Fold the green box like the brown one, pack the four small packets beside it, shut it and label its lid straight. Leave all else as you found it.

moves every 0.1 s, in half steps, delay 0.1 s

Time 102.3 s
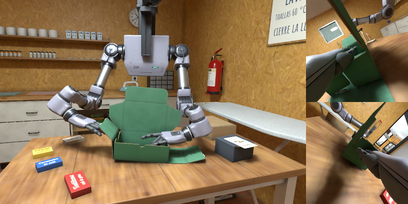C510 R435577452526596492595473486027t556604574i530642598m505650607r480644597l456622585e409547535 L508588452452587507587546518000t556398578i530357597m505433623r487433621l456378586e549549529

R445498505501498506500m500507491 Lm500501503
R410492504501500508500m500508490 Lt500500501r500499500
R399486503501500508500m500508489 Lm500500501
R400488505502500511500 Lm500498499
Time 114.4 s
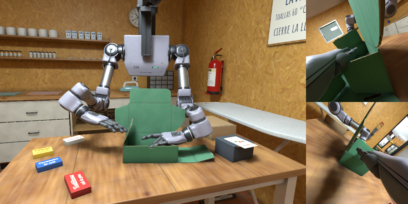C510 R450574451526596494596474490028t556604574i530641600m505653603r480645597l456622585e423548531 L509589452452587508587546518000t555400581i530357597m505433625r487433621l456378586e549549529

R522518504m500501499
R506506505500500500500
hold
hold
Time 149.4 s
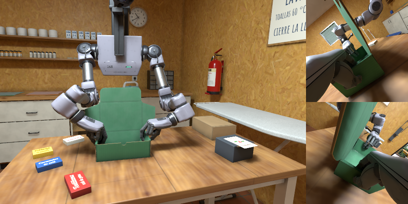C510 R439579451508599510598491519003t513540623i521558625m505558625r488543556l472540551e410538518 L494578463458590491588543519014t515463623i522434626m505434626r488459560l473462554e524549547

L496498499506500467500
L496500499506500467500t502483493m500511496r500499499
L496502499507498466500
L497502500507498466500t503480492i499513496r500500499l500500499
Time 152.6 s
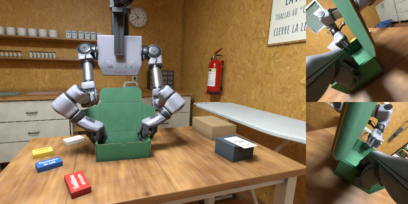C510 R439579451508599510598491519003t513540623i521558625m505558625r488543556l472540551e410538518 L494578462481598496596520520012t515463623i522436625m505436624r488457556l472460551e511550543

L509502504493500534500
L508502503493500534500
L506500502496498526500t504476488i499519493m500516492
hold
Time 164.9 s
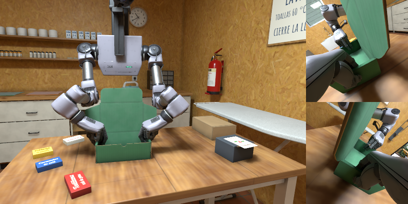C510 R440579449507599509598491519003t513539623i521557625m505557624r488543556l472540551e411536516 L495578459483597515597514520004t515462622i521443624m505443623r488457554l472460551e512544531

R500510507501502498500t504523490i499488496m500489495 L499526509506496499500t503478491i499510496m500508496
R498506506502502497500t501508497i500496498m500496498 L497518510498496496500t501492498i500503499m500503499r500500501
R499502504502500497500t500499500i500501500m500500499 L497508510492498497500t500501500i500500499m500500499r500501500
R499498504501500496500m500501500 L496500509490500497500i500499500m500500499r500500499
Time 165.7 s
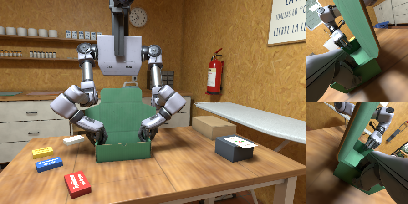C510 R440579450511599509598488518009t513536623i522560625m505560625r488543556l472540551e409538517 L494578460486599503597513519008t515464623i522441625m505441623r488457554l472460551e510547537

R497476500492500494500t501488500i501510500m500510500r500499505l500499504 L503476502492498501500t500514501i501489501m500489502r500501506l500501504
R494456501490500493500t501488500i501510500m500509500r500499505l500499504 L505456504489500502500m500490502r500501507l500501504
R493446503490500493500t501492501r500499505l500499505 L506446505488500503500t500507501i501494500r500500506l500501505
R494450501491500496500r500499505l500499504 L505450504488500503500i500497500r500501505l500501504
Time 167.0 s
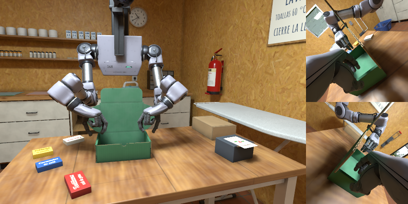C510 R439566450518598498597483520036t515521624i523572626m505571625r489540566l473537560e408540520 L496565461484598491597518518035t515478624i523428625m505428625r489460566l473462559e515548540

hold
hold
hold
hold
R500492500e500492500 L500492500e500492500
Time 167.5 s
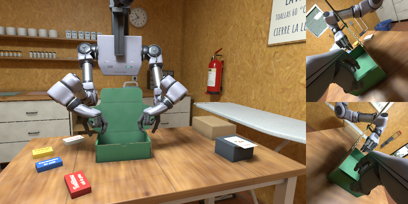C510 R439566449518598498597483520036t515521624i523572626m505571625r489540566l473537560e408540519 L496566460484598491597518518035t515478624i523428625m505428625r489460566l473462559e515548540

R500478500e500478500 L500478500e500478500
R501464498e500464500 L501464498e500464500
R501452498e501458498 L501452498e501458498
R500450500e501458498 L500450500e501458498
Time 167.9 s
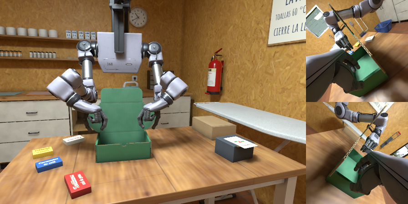C510 R439560449518598498597483520036t515521624i523572626m505571625r489540566l473537560e408536519 L496559460484598491597518518035t515478624i523428625m505428625r489460566l473462559e515544540

R500456500e500460500 L500456500e500460500
R499458502e500458500 L499458502e500458500
R500460500e500458500 L500460500e499458502
R500464500e499460502 L500466500e499460502
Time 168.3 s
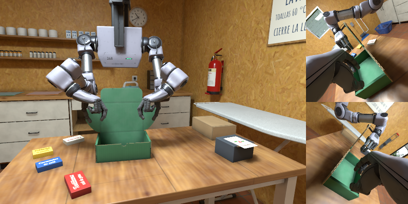C510 R439550449518598498597483520036t515521624i523572626m505571625r489540566l473537560e408526519 L496549460484598491597518518035t515478624i523428625m505428625r489460566l473462559e515535540

R500476500e499464502 L500476500e499464504
hold
hold
hold
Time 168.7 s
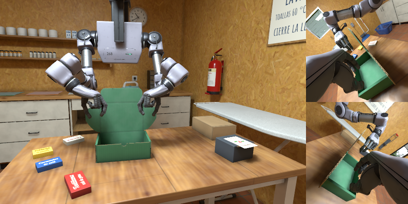C510 R439546449518598498597483520036t515521624i523572626m505571625r489540566l473537560e408519519 L496546460484598492597518518035t515478624i523428625m505428625r489460566l473462559e515528540

hold
hold
R449502488506514502500t500498500i500502500m500503501 L535478510503478500500
R402504479513528502500t500494500i501506500m500506501 L570458519505454496500
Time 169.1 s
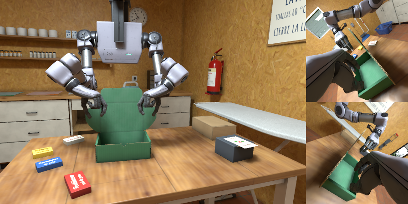C510 R438546449518598498597483518036t515521624i523572626m505572625r489540566l473537560e408520519 L496545460484598491596518520035t515478624i523428625m505428625r489460566l473462559e515528540

R389508486516534502500t500491500i501509500m500509500 L583450525507446497500
R397514502516538502500t500489500i501510500m500511500 L584450524507444497500
R415520525519540501500t500489500i501511500m500511500 L585450522507444497500
R430526546520542500500t500489500i501511500m500511500 L582450523507446497500
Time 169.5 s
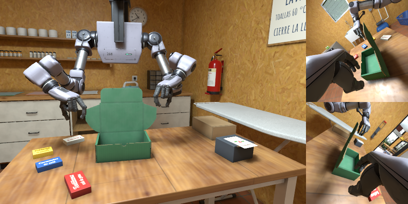C510 R415548447517598505598484490056t515511625i524583626m505583626r489540566l473537560e389523520 L514534465490599491581514557035t515478624i523428625m505428625r489460566l473462559e533527551

R444532568520544500500t500492500m500508500 L584450524508446496500
R458536586521546498500 L582450523508446496500
R467540597521546498500 L582450523505446496500
R472544596521544498500 L576454521505450496500
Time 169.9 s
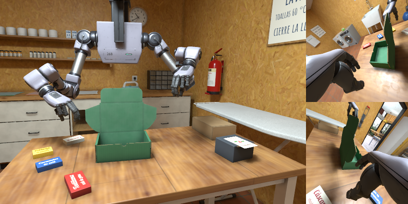C510 R404555464521597515589488456075t515502625i525592626m505592626r489540566l473537560e373531539 L533523470496600493552508585035t515478624i523428625m505428625r489460566l473462559e555517563

R477550582518536498500 L548472512504470498500
R480558565514530498500
R485568541510520500500
R491572526507512500500 L497502500500500500500
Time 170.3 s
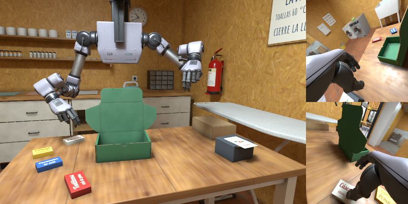C510 R399566480527594520574493433076t515501625i525592626m505592626r489540566l473537560e363533563 L541518473498600495535506593035t515478624i523428625m505428625r489460566l473462559e569505570

R499546512
hold
L498500499
hold
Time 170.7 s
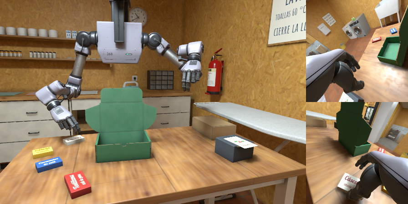C510 R399574483527594521572495431076t515501625i525592626m505592626r489540566l473537560e365534568 L541518473498600495535505593035t515478624i523428625m505428625r489460566l473462559e569505570

hold
hold
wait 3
R501526498t500503500i500498500m500497500
R501554496500498500500t500504500i500497500m500495500
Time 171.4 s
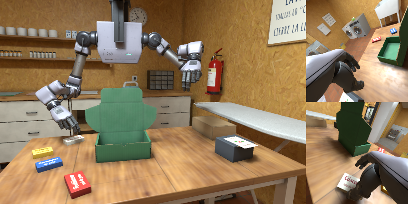C510 R399575483527594521572495431076t515501625i525592626m505592626r489540566l473537560e365534568 L541518473498600495535505593035t515478624i523428625m505428625r489460566l473462559e568505570

R501558498t500504500
R500544500t500504500i500497500m500495500
R499526502t500504500i500497500m500495500
Rt500504500i500497500m500495500
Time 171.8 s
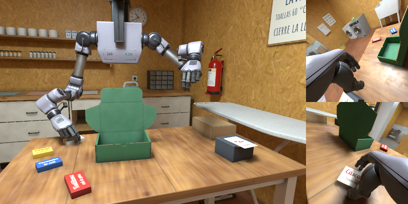C510 R399586482527594522573495431066t515506625i524588626m505586626r489540566l473537560e368535567 L541518473498600495535505593035t515478624i523428625m505428625r489460566l473462559e568505570

Rt500504500i500497500m500495500
Rt500504500i500497500m500495500
Rt500504500i500496500m500494500
Rt500504500i500496500m500494500
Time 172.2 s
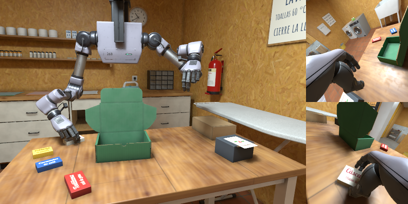C510 R399586482527594522573495431056t515511625i524584626m505580626r489540566l473537560e368535567 L541518473498600495535505593035t515478624i523428625m505428625r489460566l473462559e568505570

Rt500499500i500496500m500499500
Ri500496500
Ri500495500
Ri499495500
Ri500498500
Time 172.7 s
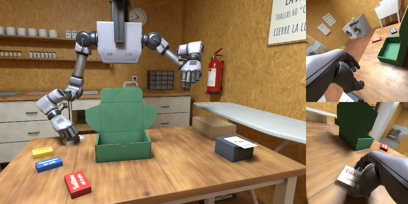C510 R399586482527594521572495431054t515510625i523578626m505579626r489540566l473537560e368535567 L541518473498600495535505593035t515478624i523428625m505428625r489460566l473462559e568505570

Rt501506500i500498499m500497499r500500499l500500499
R500496500t501511499i500497499m500495498r500500497l500500498
R498474499t501514499i500495499m500494498l500500497
R497448498t501512499i500494499r500500497
R489426495500502500500t500512499i499493499m500493499r500500497l500500498
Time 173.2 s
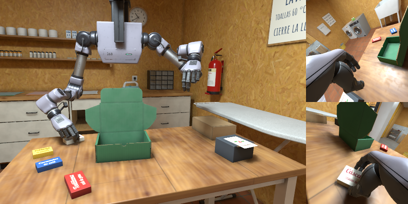C510 R399582482527594521572495431050t515512624i523578625m505577625r489540563l473538557e367534567 L541518473498600495535505593035t515478624i523428625m505428625r489460566l473462559e568505570

R479416492500504500500l500500498
R458424487500506500500m500494499r500500497l500500498 L500500500
R440440481501510498500
R426452473501512498500t501512499r500501497l500501498
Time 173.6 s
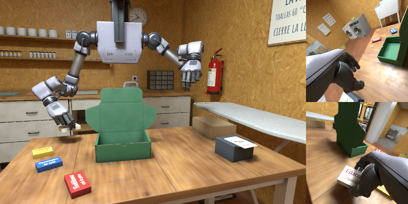C510 R394567480527594520571495429050t514512624i523577625m505576625r489540561l473538555e357531566 L541518473498600495535505593035t515478624i523428625m505428625r489460566l473462559e569505570

R421462473500512500500
R447476481500508500500
Rr500501498l500501498
hold
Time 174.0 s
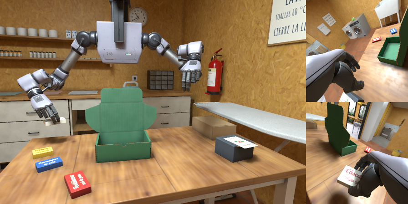C510 R379559475529594519565495424050t514512624i523577625m505576625r488541558l473538553e338520564 L541518472498600495535506593035t515478624i523428625m505428625r489460566l473462559e569505570

hold
hold
Rt502512499r500501500l500501499
R500502500
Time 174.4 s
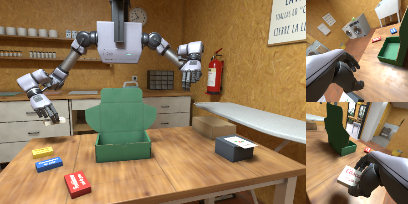C510 R380559475529594519565495424050t514512624i523577625m505576625r488542556l472539552e338520564 L541518473498600495535505593035t515478624i523428625m505428625r489460566l473462559e569505570

hold
hold
hold
B500499502
B499495508
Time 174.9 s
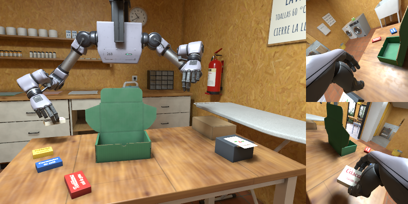C510 R380559475529594519565495424050t515512624i523577625m505576625r488543556l472540551e338520564 L541518473498600495535505593035t515478624i523428625m505428625r489460566l473462559e569505570

B497489516
B496483525
R496500502 B495478533
B494472542
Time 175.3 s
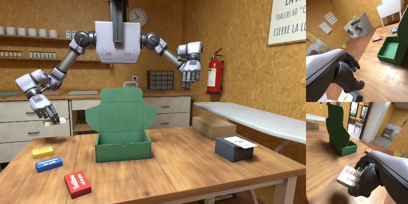C510 R380559473528594520568495427050t515512624i523577625m505576625r488543556l472540551e335520560 L542518478498600495531505595035t515478624i523428625m505428625r489460566l473462559e565505576

B493468549
B492463557
B492459562
Rt500512499 B492455567
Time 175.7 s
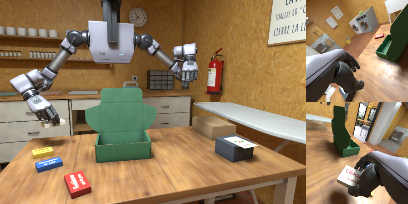C510 R383559467525594524578495437050t515512624i523577625m505576625r488543556l472540551e326520546 L542518494499600495517506598035t515478624i523428625m505428625r489460566l473462559e551505595

B491453572
B491451575
B491449578
R501498498498502499500 B490445582
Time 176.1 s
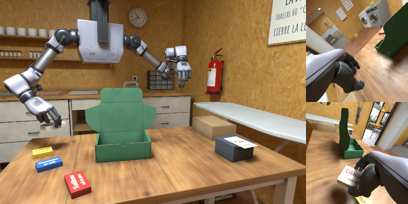C510 R388559458519594529589495455050t514512624i523577625m505576625r488543556l472540551e316520523 L538518518500600494496506600035t515478624i523428625m505428625r489460566l473462559e526505618

B490444584
B490445583
B491447581
B491448579
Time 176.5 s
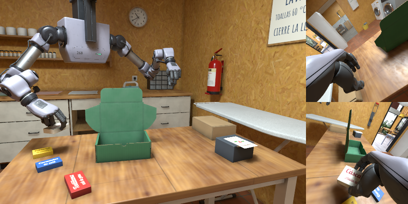C510 R397559449512594532598495478050t514512624i523577625m505576625r488543556l472540551e310520494 L527518545501600494471506596035t515478624i523428625m505428625r489460566l473462559e490505639

B491448578
B491451574
B491454570
B492458564
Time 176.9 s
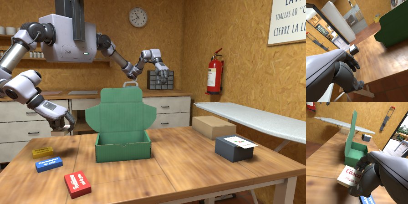C510 R408559442503594534600495504050t514512624i523577625m505576625r488543556l472540551e314520460 L509518568503600495448506585035t515478624i523428625m505428625r489460566l473462559e445505650

B492461559
B493467551
R502500501 B494470546
B495475538
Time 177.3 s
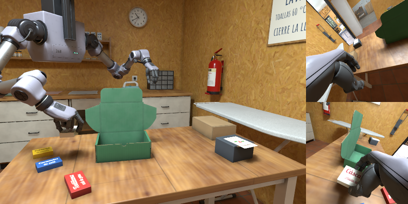C510 R416559440498594534598495520050t514512624i523577625m505576625r488543556l472540551e318520446 L496518580504600496435506576035t515478624i523428625m505428625r489460566l473462559e424505651

B496480530
B497487521
B498493512
hold
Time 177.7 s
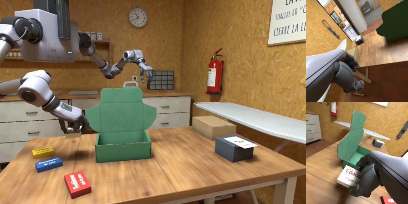C510 R421559438495594534596495529050t514512624i523577625m505576625r488543556l472540551e323520436 L487518586504600496428506569035t515478624i523428625m505428625r489460566l473462559e409505650

hold
hold
hold
hold
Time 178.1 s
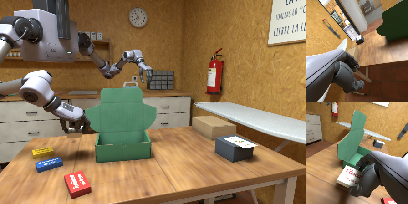C510 R421559439495594534595495529050t514512624i523577625m505576625r488543556l472540551e323520435 L487518587504600496428506569035t515478624i523428625m505428625r489460566l473462559e408505650

R523502475500506500500
R550504455500510500500
R576504476500508500500
R592504517500504500500
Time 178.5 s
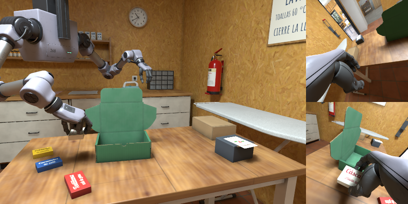C510 R426560434496594534596495526050t514512624i523577625m505576625r488543556l472540551e329521435 L487518586504600496428505569035t515478624i523428625m505428625r489460566l473462559e408505650

R603506545
R607506553
R606506552
R607506553
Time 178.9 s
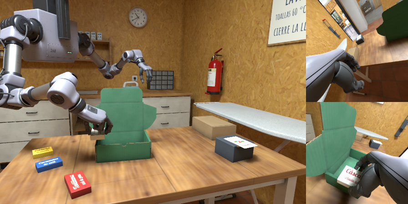C510 R450561442497594535597495524050t514512624i523577625m505576625r488543556l472540551e360529454 L487518587504600496428505569035t515478624i523428625m505428625r489460566l473462559e408505649

R605508553
R594512548
R575526537
R553540526
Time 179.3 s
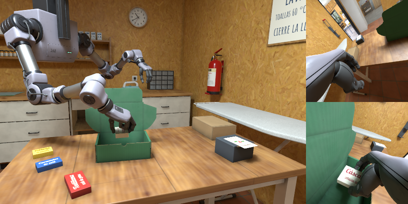C510 R469563452496594535597495524050t514512624i523577625m505576625r488543556l472540551e377526464 L487518587504600496428505569035t515478624i523428625m505428625r489460566l473462559e408505649

R528556513
R509568504
R500568500
R498560499t502512499i500494500
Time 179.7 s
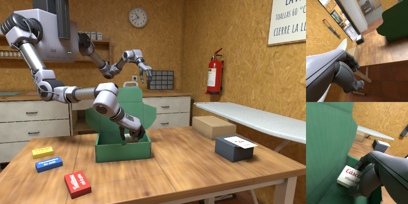C510 R477575455496594535597495524050t514512624i523577625m505576625r488543556l472540551e385522467 L487518586504600496428505569035t515478624i523428625m505428625r489460566l473462559e408505650

R500546497
R500532497
R500516500
hold
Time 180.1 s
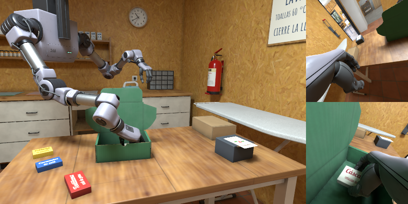C510 R477585455497594535597495524050t515512624i523577626m505576625r488543556l472540551e387521466 L487518586504600496428505569035t515478624i523428625m505428625r489460566l473462559e408505650

hold
Rt500509499i500496499m500496499
Rt500503500i500498500m500499500
Rt500499500i500501500m500501500
hold
Rt500499500i500501500m500501500
Ri500501500m500501500
Rt500497500i500503500m500503500
Rt500494500i501508500m500508500r500499503l500499502
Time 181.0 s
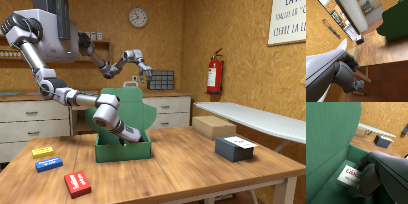C510 R477586455497594534597495524055t515509624i523579626m505578625r488543556l472540551e387521466 L487518586504600496428505569035t515478624i523428625m505428625r489460566l473462559e408505650

Ri501508500m500508500r500498506l500499504
Rt500498500m500506500r500497507l500499504
Rt500501500r500499505l500499505
Rt500502500r500500504l500499504
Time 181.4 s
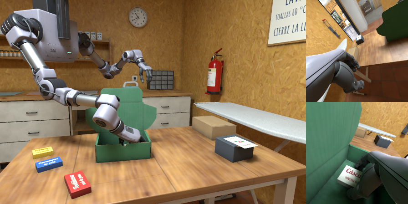C510 R477586455497594534597495524068t515504624i524587626m505587625r489540563l473539555e387521466 L487518586504600496428505569035t515478624i523428625m505428625r489460566l473462559e408505650

Rl500499504
Rr500500502
R500496500
R500480500
